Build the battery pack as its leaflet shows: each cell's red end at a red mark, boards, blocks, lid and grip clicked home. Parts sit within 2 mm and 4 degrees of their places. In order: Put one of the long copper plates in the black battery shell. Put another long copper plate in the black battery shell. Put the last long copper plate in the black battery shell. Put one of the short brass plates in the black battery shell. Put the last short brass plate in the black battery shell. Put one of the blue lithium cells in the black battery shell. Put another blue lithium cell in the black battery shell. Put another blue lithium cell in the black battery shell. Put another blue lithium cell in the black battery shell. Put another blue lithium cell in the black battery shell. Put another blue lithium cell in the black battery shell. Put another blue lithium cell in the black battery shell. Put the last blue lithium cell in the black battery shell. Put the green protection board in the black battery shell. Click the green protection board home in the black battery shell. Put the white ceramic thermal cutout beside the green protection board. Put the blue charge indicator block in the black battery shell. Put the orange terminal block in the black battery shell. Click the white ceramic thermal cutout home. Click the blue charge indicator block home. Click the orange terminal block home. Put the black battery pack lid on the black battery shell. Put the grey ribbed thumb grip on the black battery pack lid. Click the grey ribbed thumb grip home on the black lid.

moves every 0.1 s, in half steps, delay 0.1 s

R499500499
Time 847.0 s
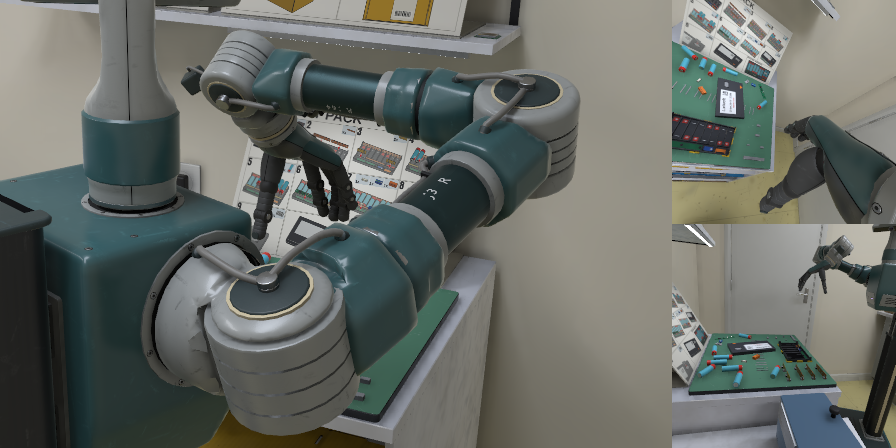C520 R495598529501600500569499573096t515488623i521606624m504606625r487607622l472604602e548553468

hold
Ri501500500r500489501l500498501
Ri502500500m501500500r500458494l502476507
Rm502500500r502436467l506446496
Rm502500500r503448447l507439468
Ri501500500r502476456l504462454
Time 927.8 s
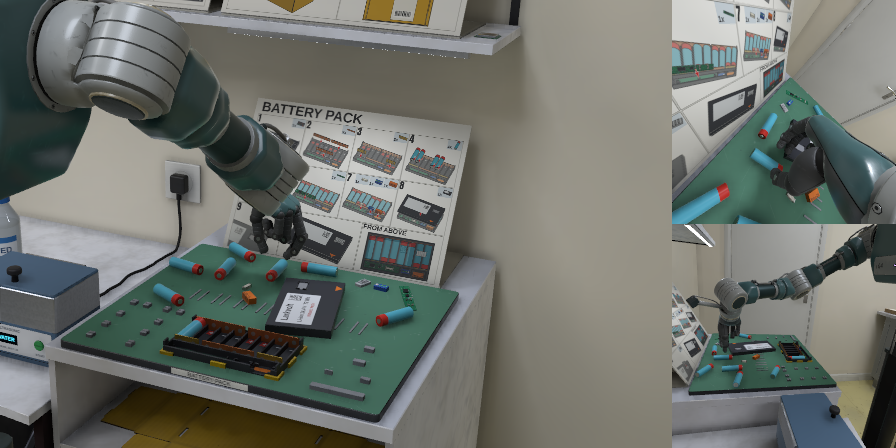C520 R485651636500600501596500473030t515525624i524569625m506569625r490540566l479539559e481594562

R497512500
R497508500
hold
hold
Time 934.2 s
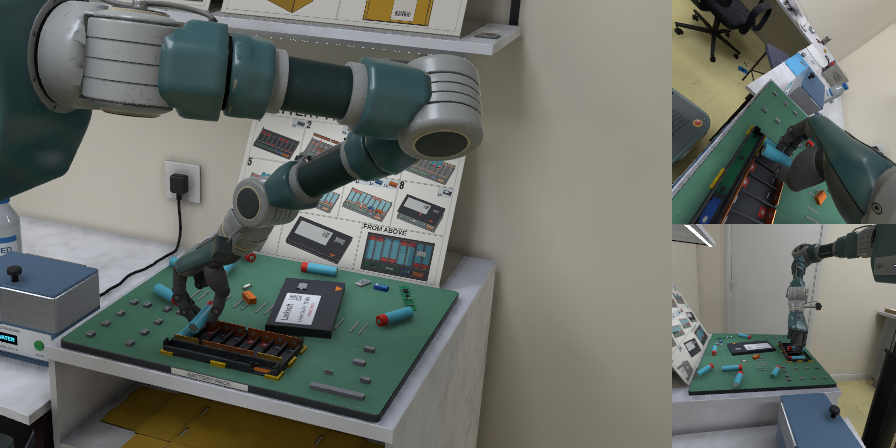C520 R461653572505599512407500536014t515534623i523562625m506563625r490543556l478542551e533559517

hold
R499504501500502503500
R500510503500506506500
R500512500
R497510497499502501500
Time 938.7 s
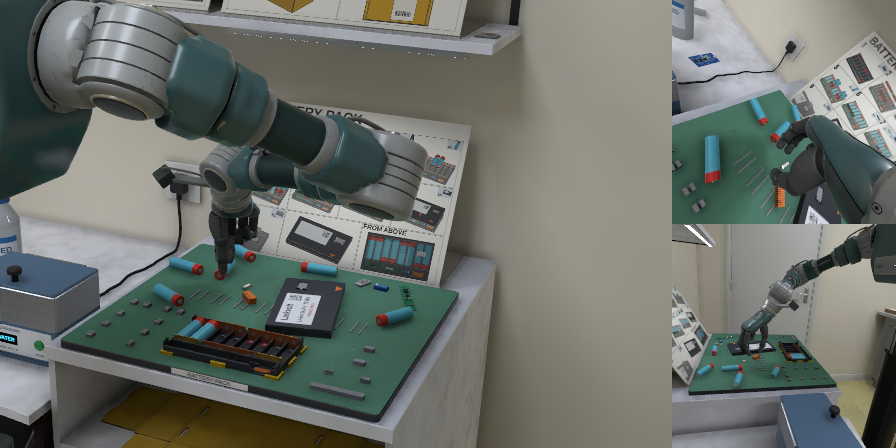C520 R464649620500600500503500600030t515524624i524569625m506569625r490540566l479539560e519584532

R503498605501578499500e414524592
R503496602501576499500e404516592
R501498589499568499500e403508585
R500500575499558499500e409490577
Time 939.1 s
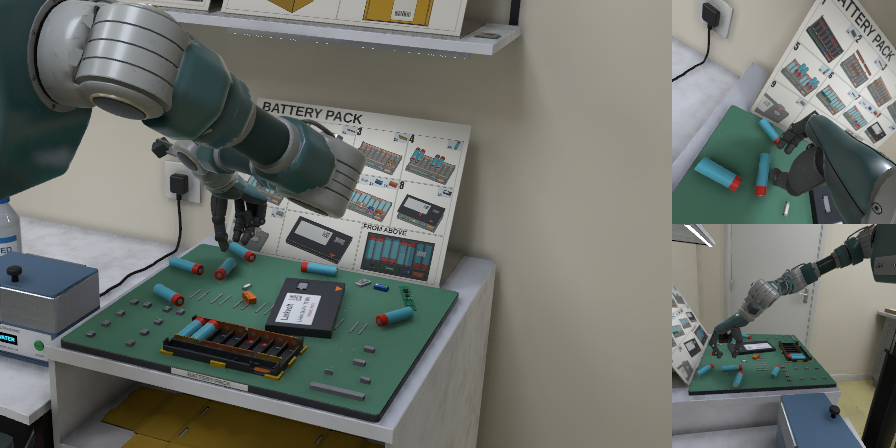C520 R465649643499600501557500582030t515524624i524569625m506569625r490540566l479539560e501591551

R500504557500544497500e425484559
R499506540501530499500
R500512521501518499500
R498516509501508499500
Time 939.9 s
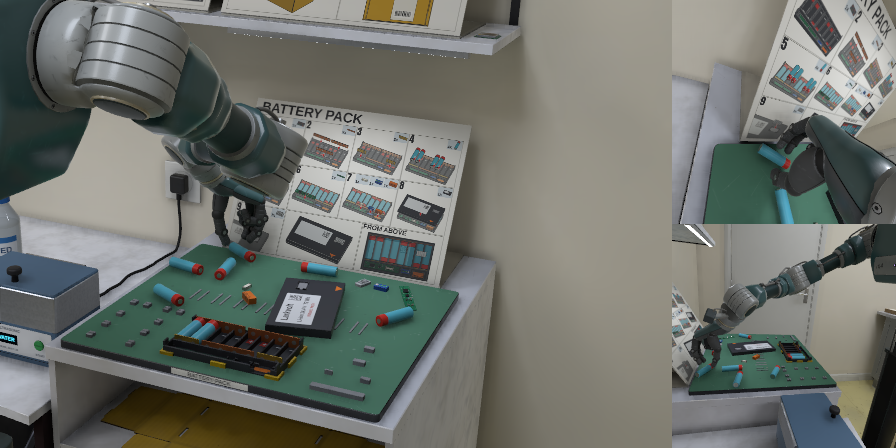C520 R466653655500600501580500560030t515524624i524569625m506569625r490540566l479539560e481590565

hold
R506502505499498499500t500503500i500497500m500497500
R513506509i500498500m500499500
R509512508500498500500t500501500
R501518501t500501500i500499500m500499500
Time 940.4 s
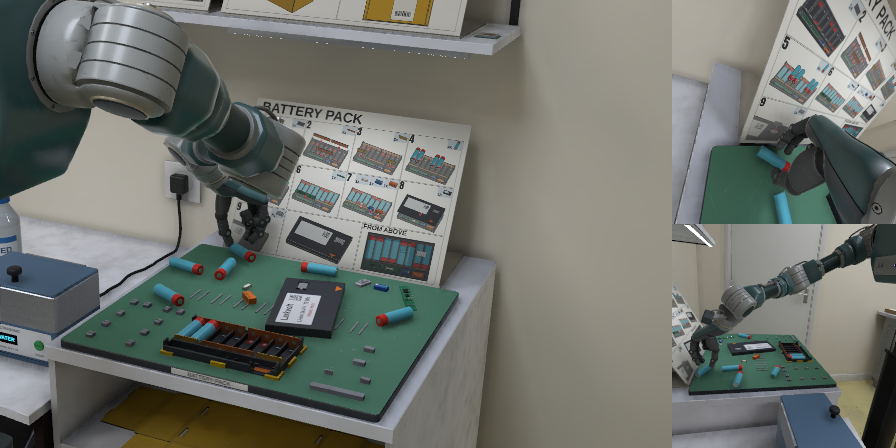C520 R467654657500600500579500561026t515526624i524567625m506567625r490540566l479539560e480589566

R499522499t500506499i500497499m500496499r500500498l500500499
R497522497t500499500i500499500m501500500r499500500l501500500
R497518497t500505499i500497499m500498499r500500499l500500499
R497512497t500498501i500501501m500501501r500500501l500500501
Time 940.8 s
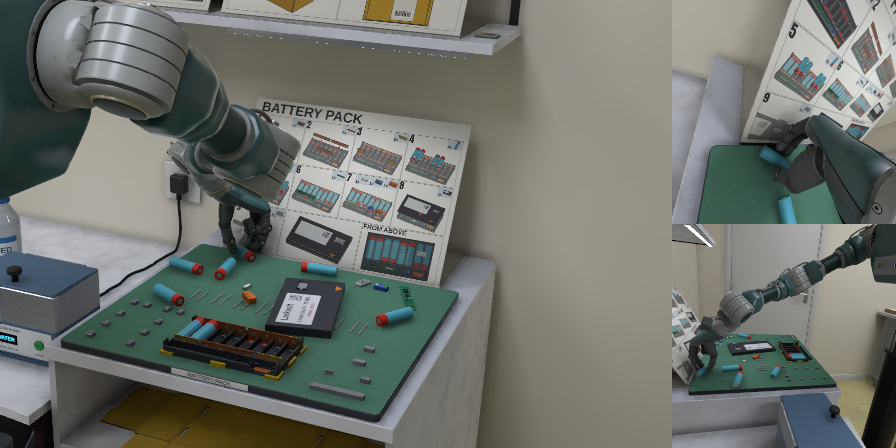C520 R468659657500600500579500562021t515530623i524565625m506565624r490540565l479539559e478591566

Rt500503500i500499500m500499500l500499500
R499500499t501507498i499497499m500496499r500501498l500500498
Rt500498500i500502500m500500501r500500501l501500500
Rt500496501i500503501r500500501l500500501
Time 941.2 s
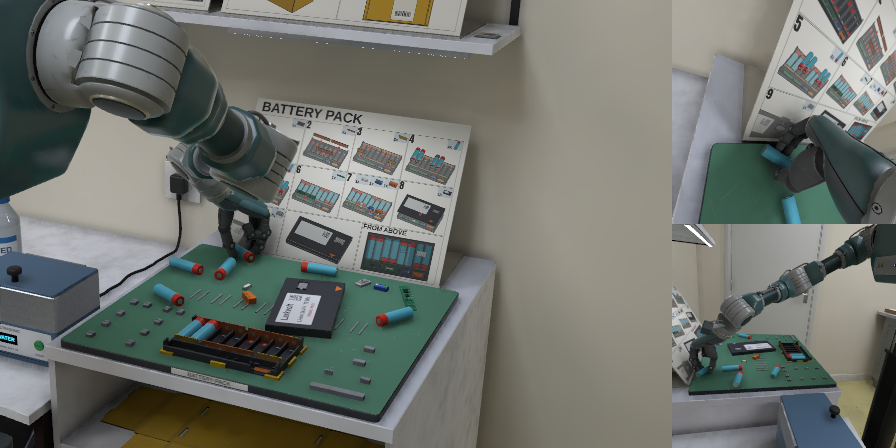C520 R468660657500600500579500562018t515531623i523564625m506565624r490540565l479539559e478591566

Rt499494502m500503501
Rt500500501i501500501m500498500
Rt500504500i500496500m500495500
Rt500506500i500495500m500495500
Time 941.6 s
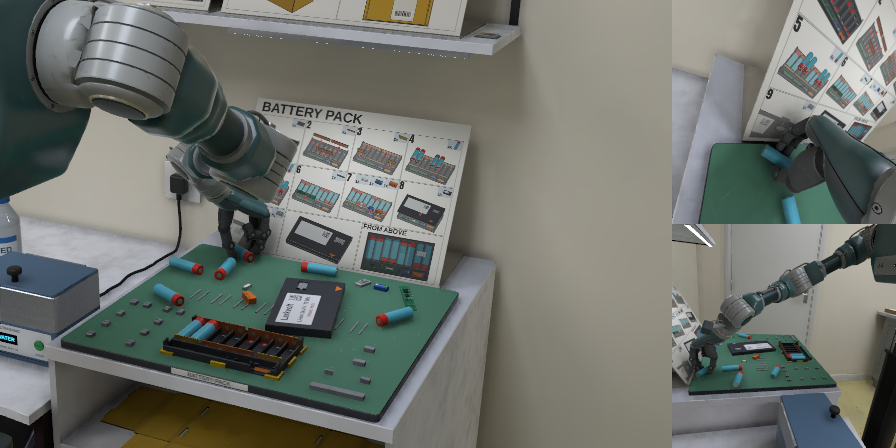C520 R468660657500600500579500562023t515528624i523566625m506566625r490540566l478539560e478591566

Ri500494500m500495500
Rt499500500i500494500m501500500
Rt500502499i500498499m500499499
Rt500508498i499496499m500497499r500500499l501500499
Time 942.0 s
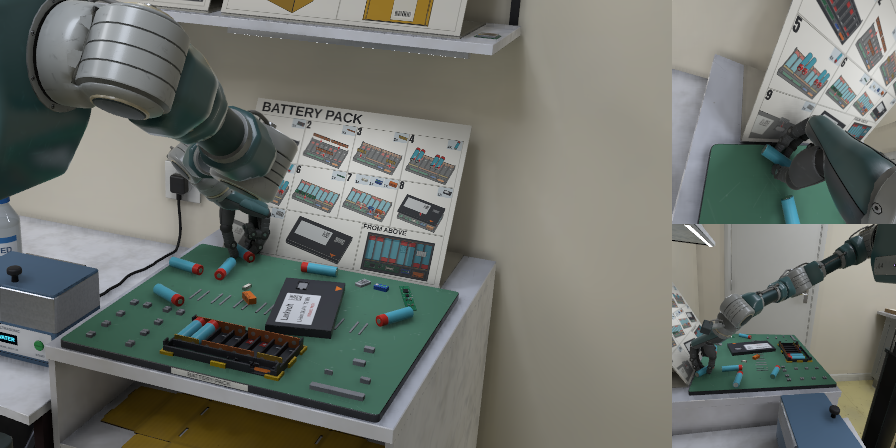C520 R468660657500600500579499562016t515531625i524562626m506561626r490540566l478539560e478591566

Rt501514496i499495498m499494498r500500497l501500497
Rt502517495i499492497m500492497
Rt502515495r500500497
Ri498491497r500500497l501501497
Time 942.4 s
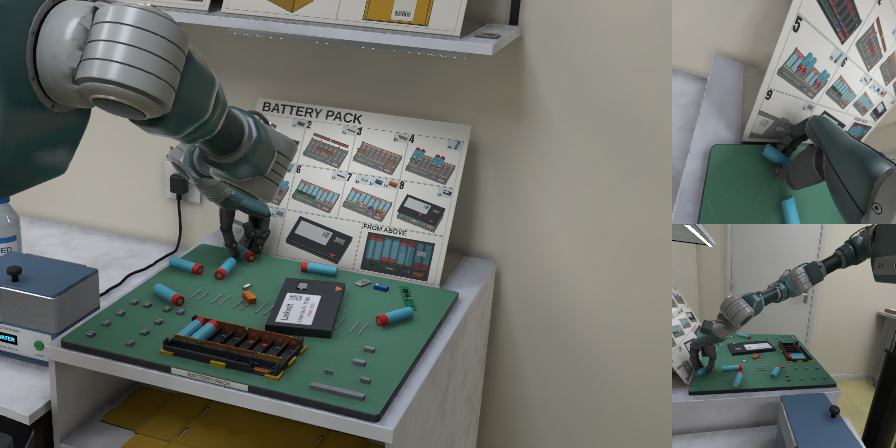C520 R468660657500600501579499562014t515533624i524562626m506561626r490540564l479539557e478591566

Rt501514496m499492497
Rr500500497
R497498497r500500497l500500498
R497486497
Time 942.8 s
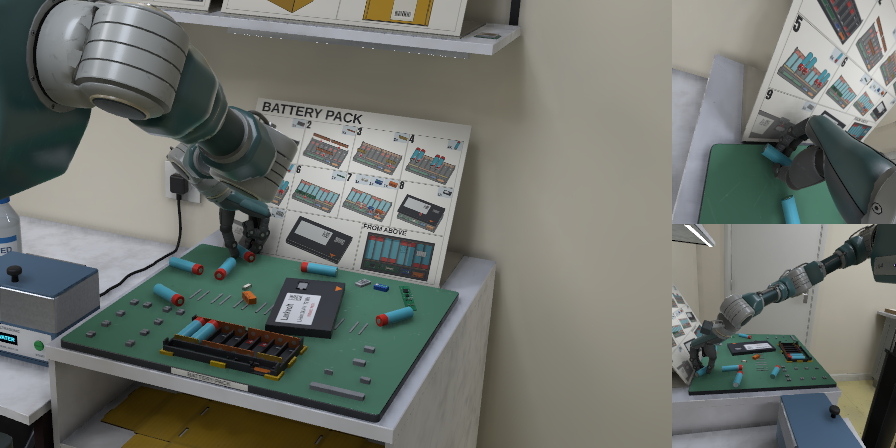C520 R468660657500600500579499562014t515533624i523562625m506561625r490540561l479540555e478591566

R498470496499498499500i499492498r500501497l500500498
R498452487499492499500
R500448473500482500500e559484483
R506462446499464499500r499501499l500501499
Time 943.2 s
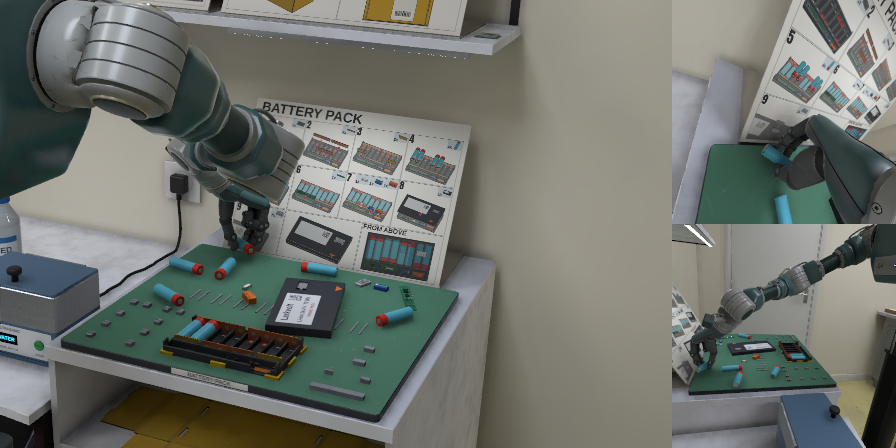C520 R468655656501600500577500564014t515532624i523561626m506560625r490541558l479540552e482590565

R508480419497446497500
R507492396497432497500
R507496385497422497500r500501499l500501499e611480401
R506500379497420497500e602468395
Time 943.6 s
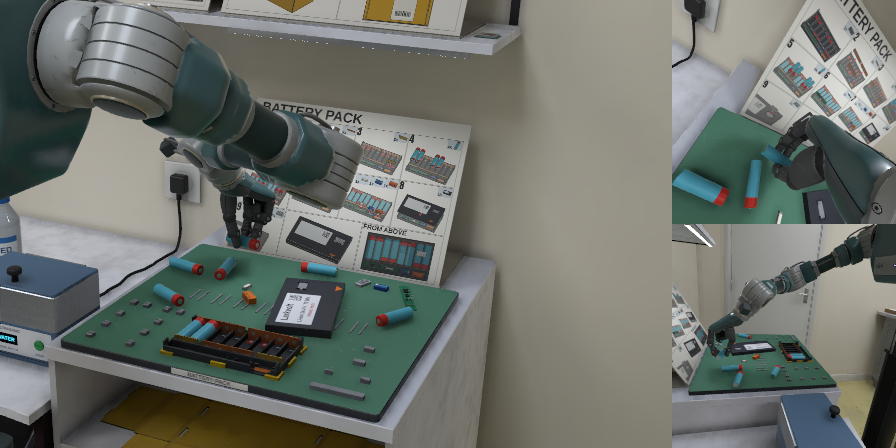C520 R469649640503600499548499587014t515532624i523561626m506560625r490541557l478541552e503589551

R506500379498420496500e588460396
R506500379498418496500e577452397
R506500379498418496500e566442403
R508500378501420496500e555434409
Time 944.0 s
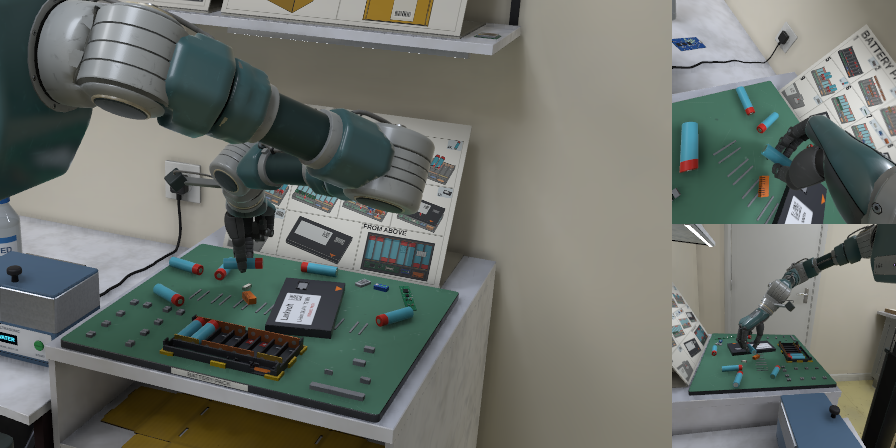C520 R472649614508600501490500599014t515532624i523561626m506560625r490542556l478541551e523580528

R508500381503422497500
R508500392501428499500
R508498405501434499500
R505498413501440499500
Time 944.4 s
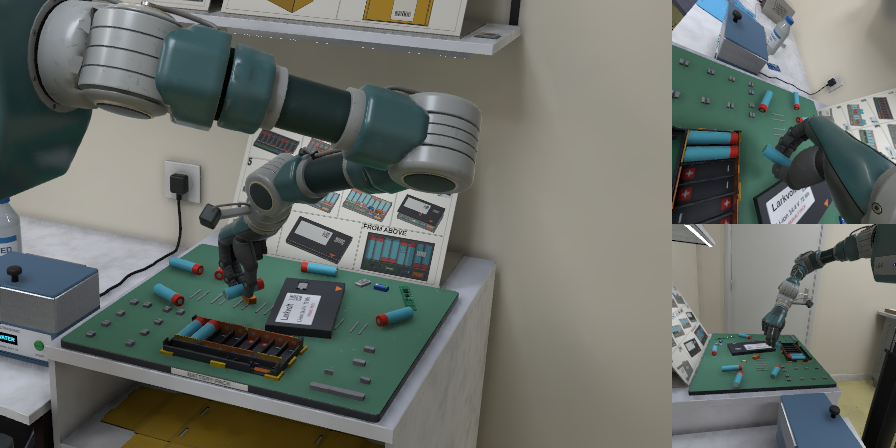C520 R474649588509599507437500578014t515532624i523561626m506560625r490542556l478541551e533566511

R504500418501444499500
R505502429501452499500
R503504446501464501500
R501510466500476500500
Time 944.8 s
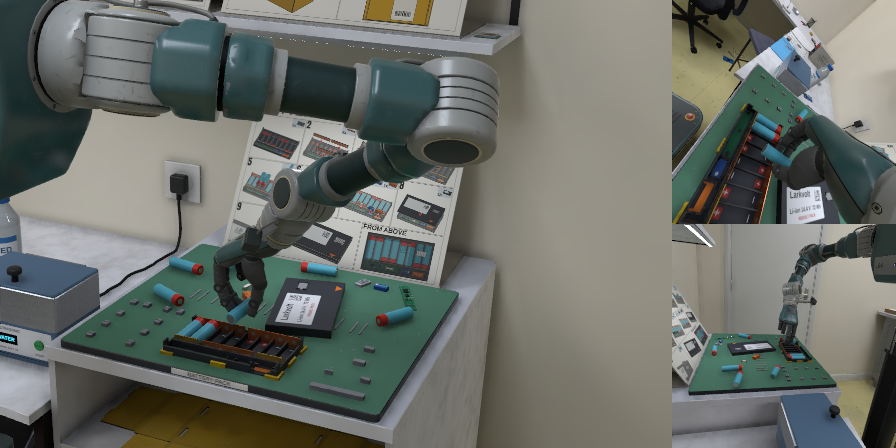C520 R475649571506599512411500546014t515532624i523561626m506560625r490542556l478541551e536557502

R499514483500488500500
R498514493
R497510497499498499500
hold
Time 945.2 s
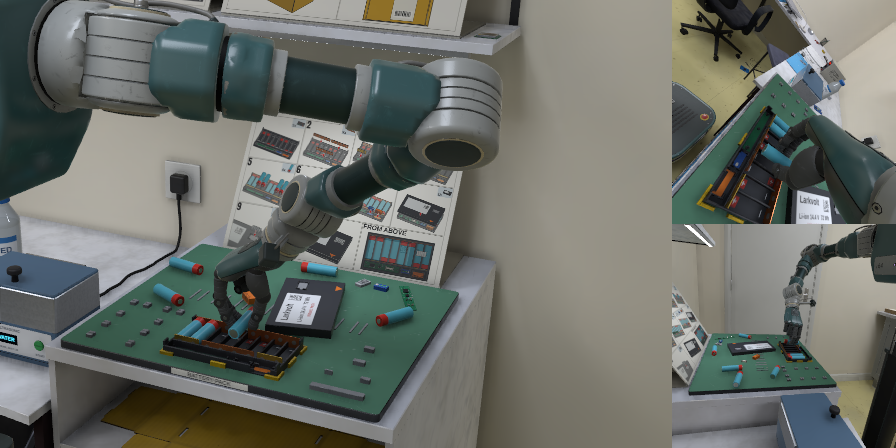C520 R476652566504599513407499536014t515532624i523561626m506560625r490542556l478541551e536557500

hold
hold
hold
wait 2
R499506501504496501500
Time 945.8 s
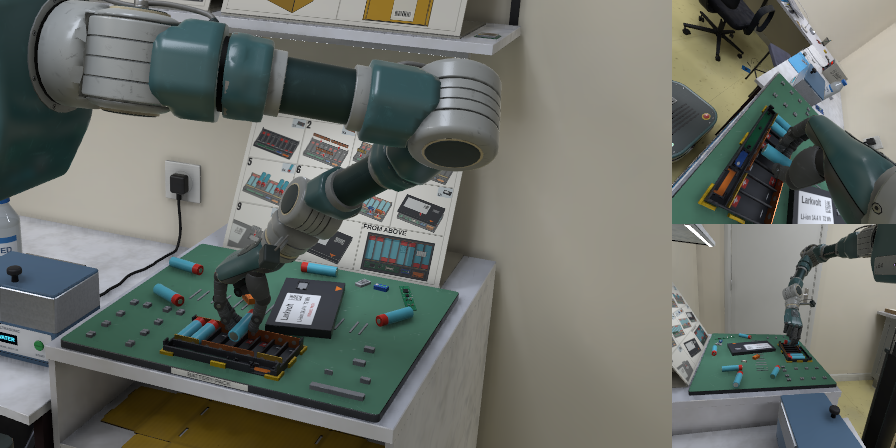C520 R476652566505599513406500535014t515532624i523561626m506560625r490542556l478541551e536557501

R500514503506494503500
R499514501
R496508499
R494504495
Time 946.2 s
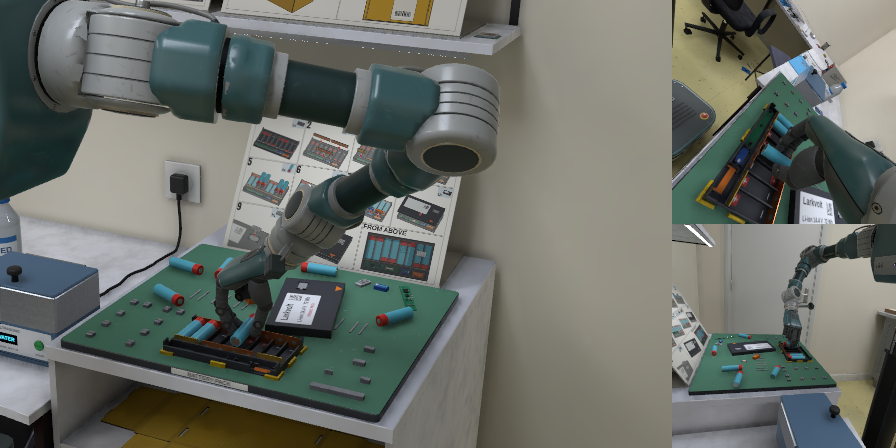C520 R476655567503599515406498533014t515532624i523561626m506560625r490542556l478541551e535559501

R494502495497500500500
R496502496496500502500
R497502497495498503500
R497502500492500503500
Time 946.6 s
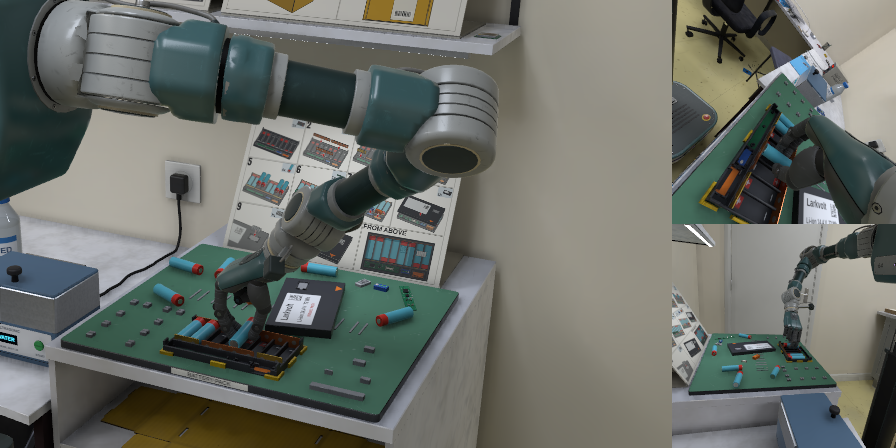C520 R476656566502599513406498533014t515532624i523561626m506560625r490542556l478541551e535559502

R496502502490500502500
R496502502492500503500
R496502502493500502500
R497506500493500502500e499500513
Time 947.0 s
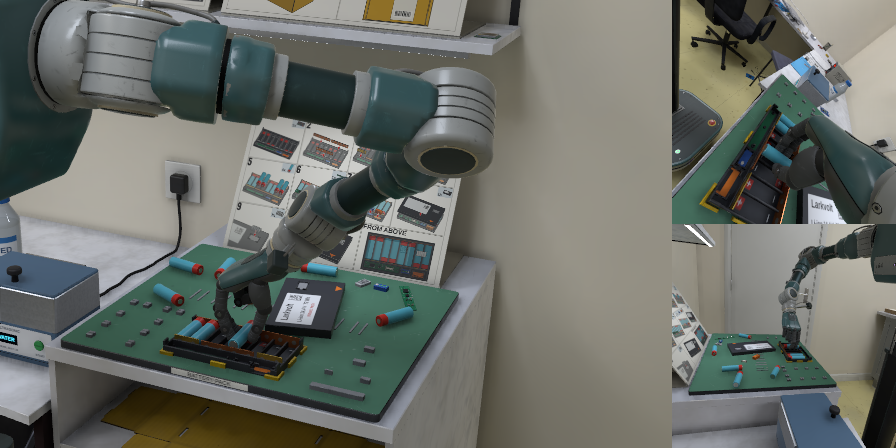C520 R476657566500600507406498533014t515532624i523561626m506560625r490542556l478541551e535560504

R499508501495500503500
R499506501496500502500
hold
hold
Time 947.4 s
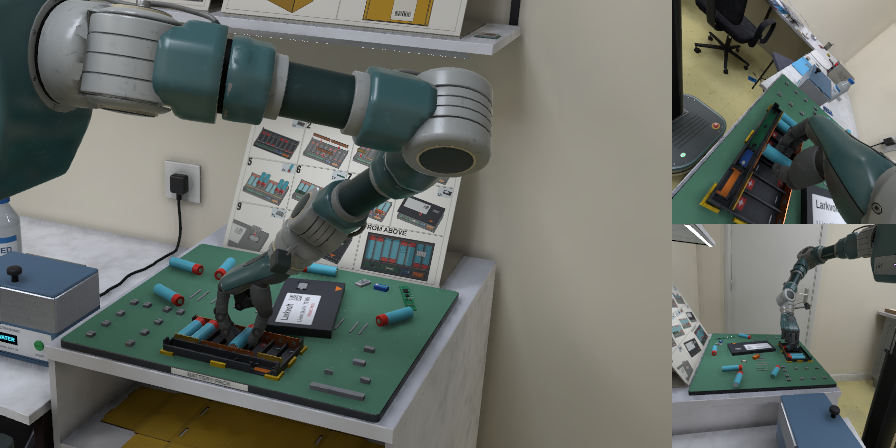C520 R476658567498600503406498533014t515532624i523561626m506560625r490542556l478541551e535561507

Rt501511497i500494498m500494498r500501500
Rt500504499i500498499m500498499
Rt500499500i500501500m500501500r500499500
Rt500499500i499502500m500501500r500499500
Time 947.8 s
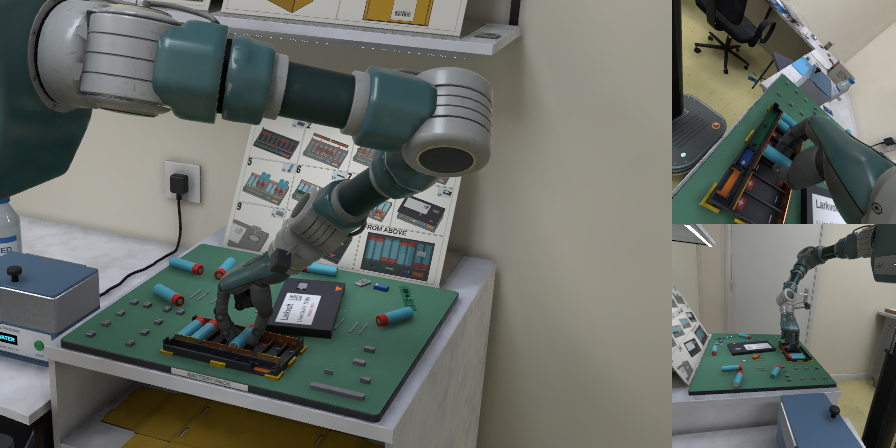C520 R476658567499600503406498533015t515531625i524561626m506561626r490543556l478541551e535561507

R497500500t500498500i499502500m500502500
Rt500498500i500503500m500502500
Rt500495500i500506500m500506500r500500501l500499501
Rt500495500i500506500m500507500r500498503
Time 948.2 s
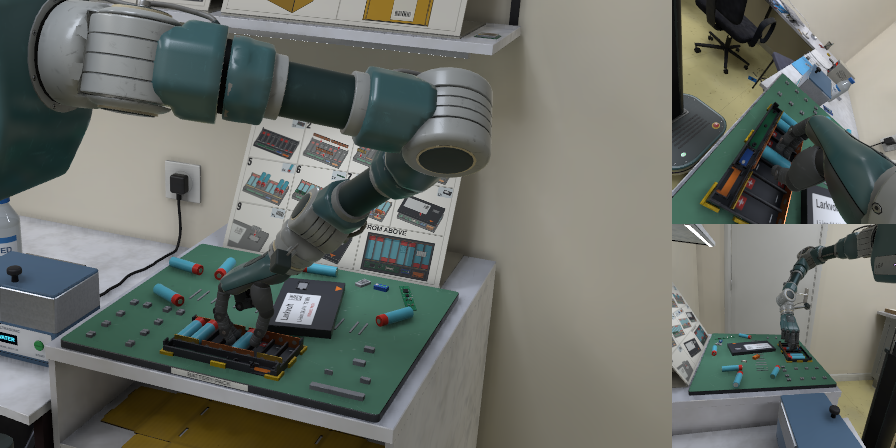C520 R476658567499600503406498533020t515529625i523564626m506563626r490542556l478541551e535561507

Ri500504500r500499506l501498505
Rr500499504l501499504
Rr500500503l501498504
Rr500500502l500500504
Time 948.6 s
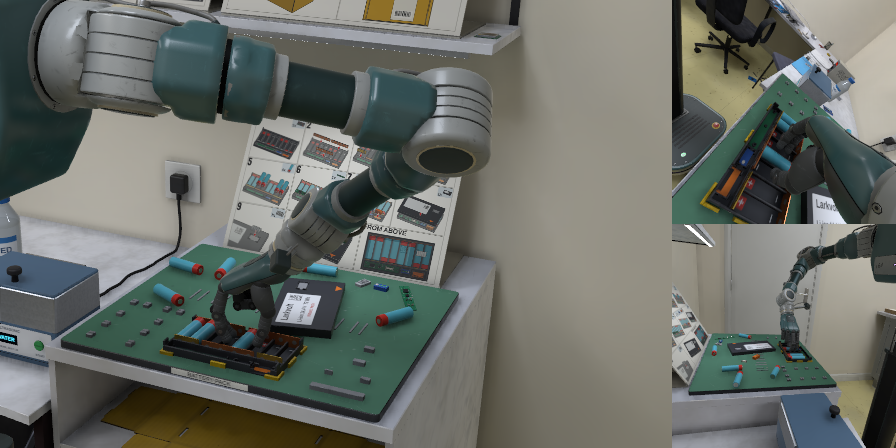C520 R476658567499600503406498533030t515525625i523569626m506570626r490540561l479539555e535561507

Rr500500502
R497496497r500500502l500501503
R497494497r500500502
R499488499r500500502
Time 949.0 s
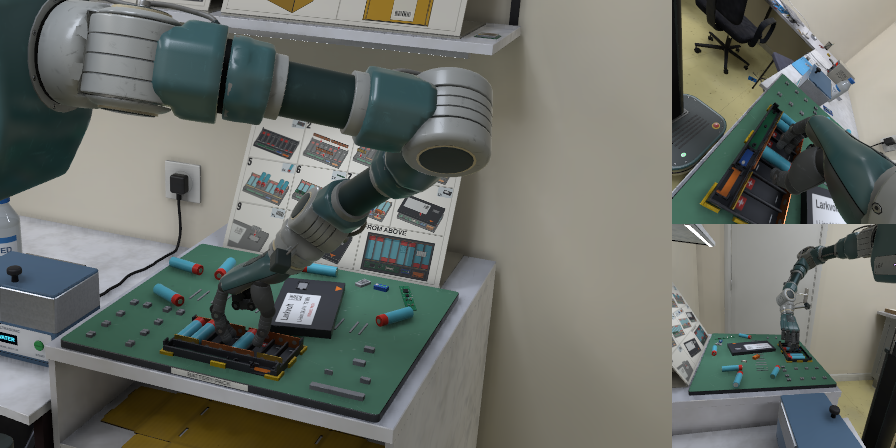C520 R476658567499600503406498533030t515525625i523569626m506570626r490540564l478539559e535561507

R497482500r500500502
R497478500
R496476502500502500500
R489474515500510500500
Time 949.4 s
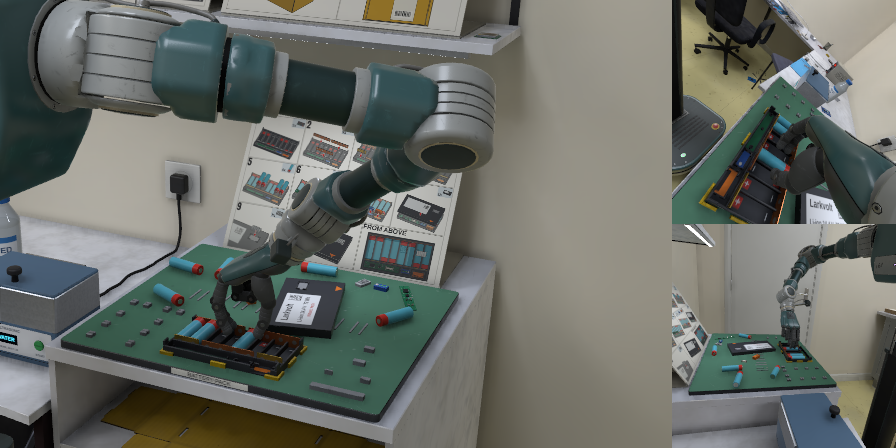C520 R476654567499600503406498533030t515525625i523569626m506570626r490540566l479540559e535559505

R485474529499522499500
R478484542499532499500
R474494552499538499500
R472498555500540500500e494506540
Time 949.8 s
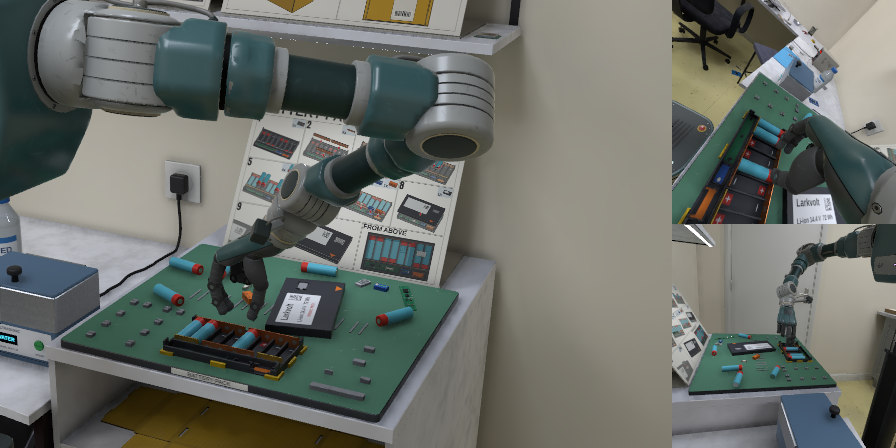C520 R473650574499600502413498550030t515525625i523569626m506570626r490540566l479540559e535557508

R469498558500544500500e491532525
R469498558500546500500e488558511
R469498561500546500500e482574508
R466500571500554500500e473584518
